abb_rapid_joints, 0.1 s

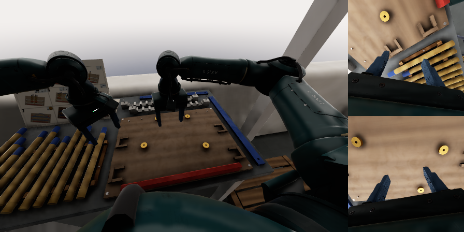R joints 95 35 -86 107 -84 95 -108, 423 -112 112, 0 0 -100, 0 100 0, 75. L joints 108 35 -99 108 -75 87 -71, 417 112 128, 0 0 -100, -61 79 0, 73. Torso joints 304. Base. Head -18 42. Camera 109 -25 427, 71 -23 -67, -31 -95 0
T_ROB_R: MoveAbsJ [94.6,35.2,-86.0,107.3,-84.4,95.2,-107.5], vmax, fine, tool0;
T_ROB_R: g_MoveTo 75.1;
T_ROB_L: MoveAbsJ [107.8,34.8,-98.8,107.5,-75.4,87.3,-71.0], vmax, fine, tool0;
T_ROB_L: g_MoveTo 73.3;
Set_torso [304.4];
Set_base [0.0,0.0,0.0];
Set_head [-18.0,41.9];

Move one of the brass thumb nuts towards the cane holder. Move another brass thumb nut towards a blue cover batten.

T_ROB_R: MoveAbsJ [93.4,40.0,-86.1,103.2,-86.0,94.8,-116.5], vmax, fine, tool0;
T_ROB_R: g_MoveTo 39.6;
T_ROB_L: MoveAbsJ [106.0,29.0,-98.8,106.3,-76.5,85.4,-66.8], vmax, fine, tool0;
T_ROB_L: g_MoveTo 37.8;
Set_base [-0.2,-0.1,0.0];
